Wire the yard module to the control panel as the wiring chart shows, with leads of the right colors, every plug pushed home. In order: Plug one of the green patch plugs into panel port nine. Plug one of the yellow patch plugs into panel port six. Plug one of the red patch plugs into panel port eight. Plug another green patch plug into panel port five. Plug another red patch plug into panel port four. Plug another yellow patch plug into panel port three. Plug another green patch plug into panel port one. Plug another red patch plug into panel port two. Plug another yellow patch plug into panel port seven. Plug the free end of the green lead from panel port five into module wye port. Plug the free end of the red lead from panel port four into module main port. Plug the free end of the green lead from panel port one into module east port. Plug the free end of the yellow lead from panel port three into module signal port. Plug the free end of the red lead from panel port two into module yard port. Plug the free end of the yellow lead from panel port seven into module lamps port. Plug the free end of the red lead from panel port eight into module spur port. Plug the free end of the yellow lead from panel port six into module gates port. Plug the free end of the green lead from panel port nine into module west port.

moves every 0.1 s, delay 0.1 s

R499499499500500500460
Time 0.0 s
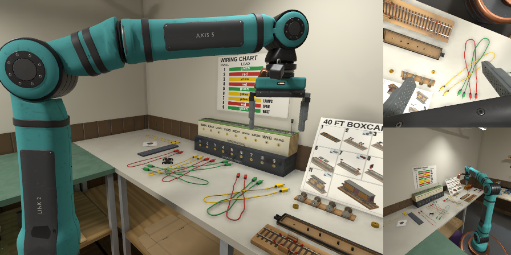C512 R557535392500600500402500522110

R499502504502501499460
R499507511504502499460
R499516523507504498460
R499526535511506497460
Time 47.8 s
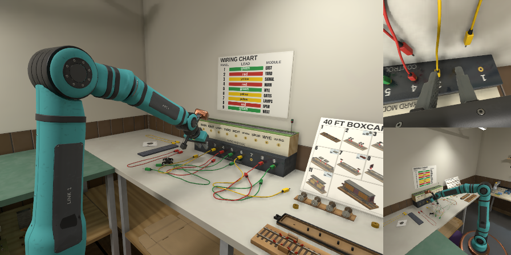C512 R516591531535571561413500550028

R466499482500478500500
R465498481500477501500
R465498480500477501500
R465499479500476501500
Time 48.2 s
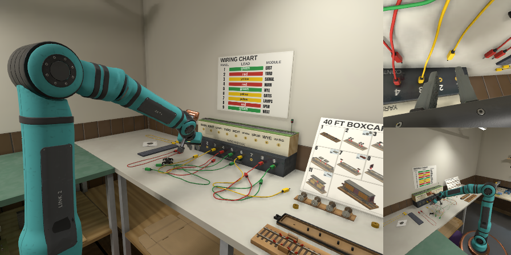C512 R504591524518571568403500525028

R465499479500477500500
R465499478500477500500
R465499478500477501500
R465499478500476501500
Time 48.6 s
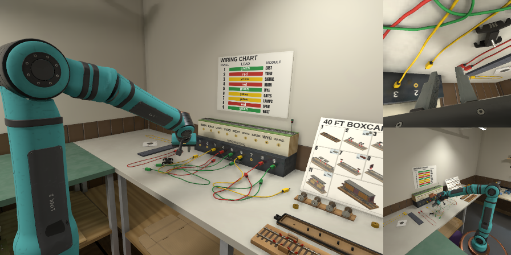C512 R492591517498571571400501496028

R465499477499476501500
R465500477499476501500
R465499476499477501500
R466499476500477501500
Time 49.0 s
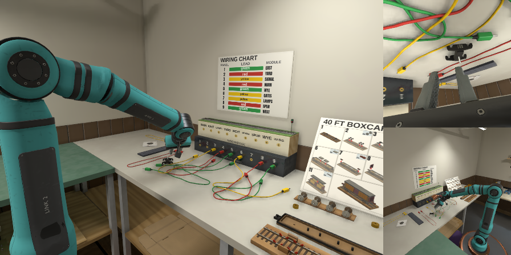C512 R480591509477571567405501468028

R466499476499477501500
R466500476499476501500
R466500475499476500500
R466500475499476500500
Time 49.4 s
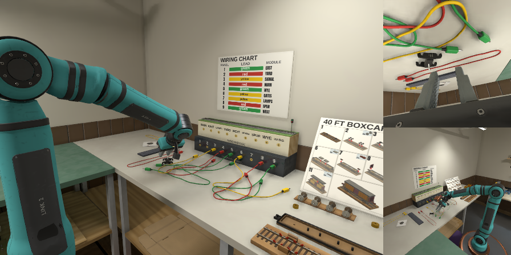C512 R468591501459570558418501442028

R467500475499476500500
R472504478499478501500
R480509483499480501500
R488511489499485501500
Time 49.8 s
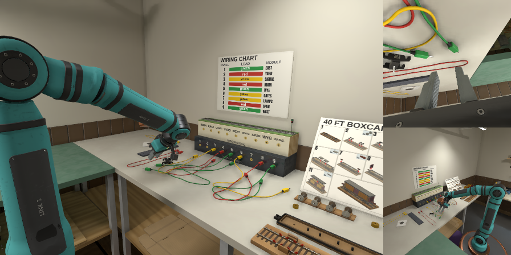C512 R457591493445571545437501422028

hold
R498503497
R499500498499499500500
hold
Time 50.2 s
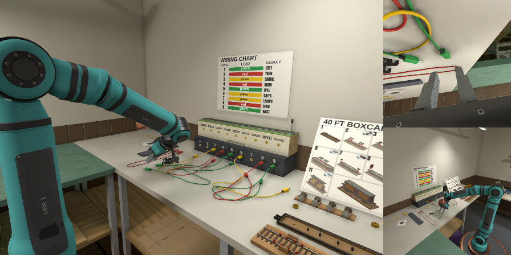C512 R455594491440570539446500416028

hold
R497505501500498500497
R494511503500496500500
R491518504500494500500
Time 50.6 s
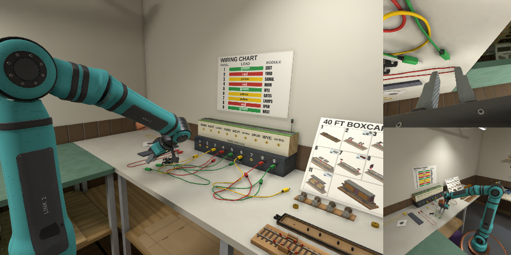C512 R454595491440571538447500415025

R490521505500494500500
R490519504500494500500
R492515503500495500500
R495509501
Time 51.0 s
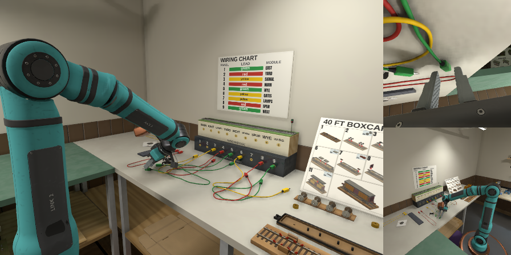C512 R451602493437571533454500411025

hold
hold
hold
R500499500500500500475
hold
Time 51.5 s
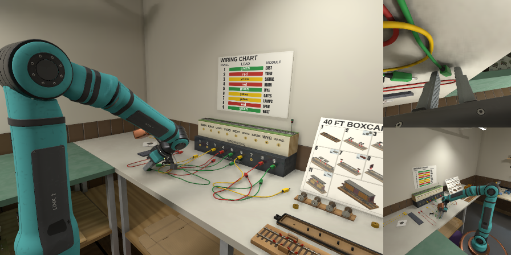C512 R450604493437571532455500411025

hold
hold
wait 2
R500489500500505500500
R502479500500510500500
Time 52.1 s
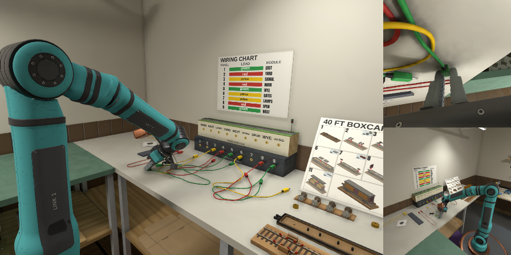C512 R450604494437571532455500411011

R510469499500516500500
R519466498500519499500
R529470498500522500500
R535475499501522499500
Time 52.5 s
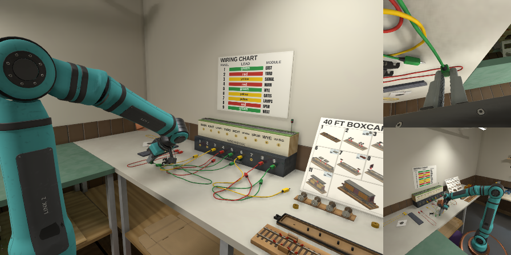C512 R455594493444571543438499421011

R541480500501523500500
R544483502500522499500
R549485505500523499500
R552487508500523499500
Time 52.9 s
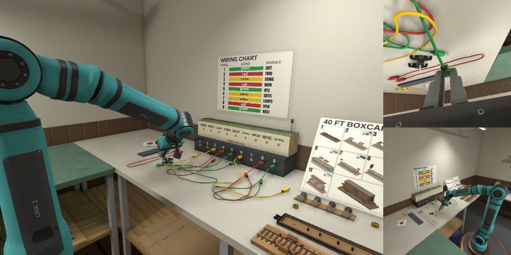C512 R470587494458571557419499442011

R552489511501523499500
R549492513500523499500
R545493518500523499500
R542495522500523499500
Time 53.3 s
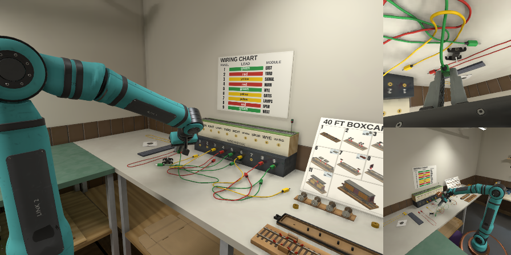C512 R488583498476571566406499467011

R538496528501522499500
R534498532501522499500
R529500536500523499500
R525501540500523499500
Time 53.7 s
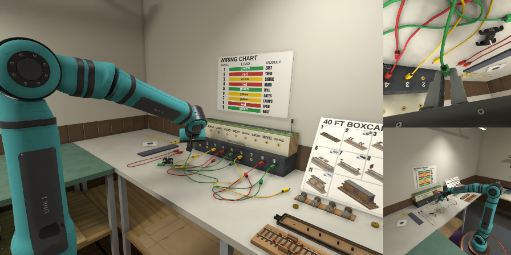C512 R502583508495571570400499494011

R519503542500523499500
R514505543501522499500
R507507541501522499500
R502507540501521499500
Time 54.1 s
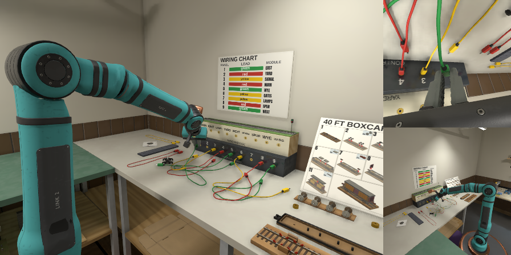C512 R510584523515571568403499522011

R497508539500519499500
R493508539500517499500
R491509538501516499500
R491509534501516499500
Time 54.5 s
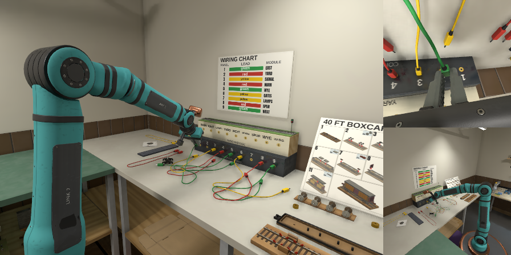C512 R509588537531571563411500545011

R491510530501517499500
R492510527500517500500
R494512526500518500500
R499511525500516500500
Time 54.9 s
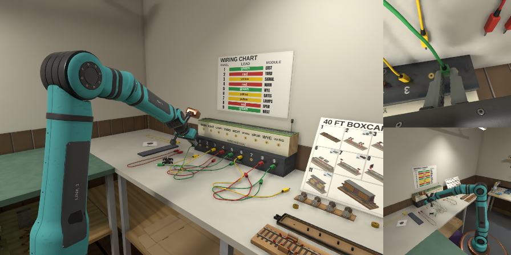C512 R506592548543571555422500562011

R504509523501511499500
R507506517
hold
R502500502
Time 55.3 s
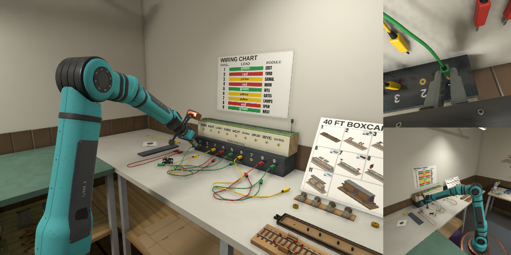C512 R508596556550571550430500571011

hold
hold
hold
R500499500
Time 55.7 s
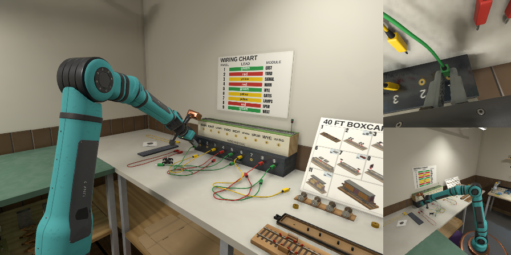C512 R508596556550571550430500571011

R502499502
R503499503499500500500
R504499504
R504499504
